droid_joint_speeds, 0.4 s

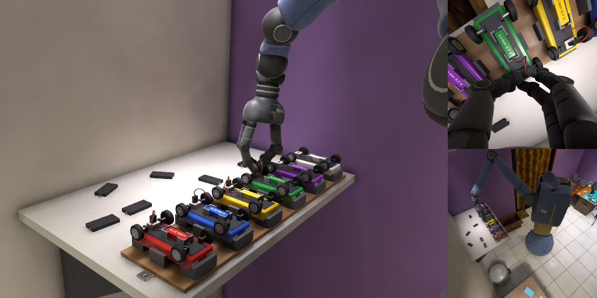R joints 24 134 -72 114 -32 29 75, 234 -840 885, 10 12 -99, 95 27 13, 0, tips 0 -10 175, 15 13 178, -15 -1 174. Torso joints 588. Base. Camera 356 109 1231, -4 -95 -31, -100 3 3

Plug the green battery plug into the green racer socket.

[-0.01, -0.02, 0.00, 0.00, -0.01, -0.04, 0.03, 1.00, 0.000, -0.002, 0.001, 0.000, -0.003, -0.003, 0.000, 0.000, 0.000, 0.000, 0.000, 0.000, 0.000]
